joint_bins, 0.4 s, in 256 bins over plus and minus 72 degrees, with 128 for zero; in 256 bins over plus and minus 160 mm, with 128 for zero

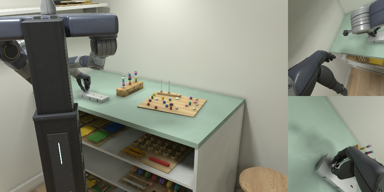R joints -12 65 -69 27 19 -81 84, 646 -76 54, -10 -17 -98, 75 -66 4, 6, tips 16 37 124, 24 60 125, 6 57 125, -10 42 58, -21 41 53. L joints -44 41 52 113 -24 -98 -24, 495 183 218, 0 0 -100, -100 0 0, 96, tips 15 12 123, 21 -106 124, 4 -106 125, -13 -107 122, -28 -104 102. Torso joints 632. Base. Camera -1185 -183 683, 92 -15 -36, -17 -99 -2

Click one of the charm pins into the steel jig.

147 119 122 158 123 131 143 0 128 128 128 128 127 128 128 128 128 127 128 127 128 128 128 128 128 128 128 128 128 128 255 128 128 128 128 128 128 128 128 128 128 128 128 128 128 128 129 128 128 128
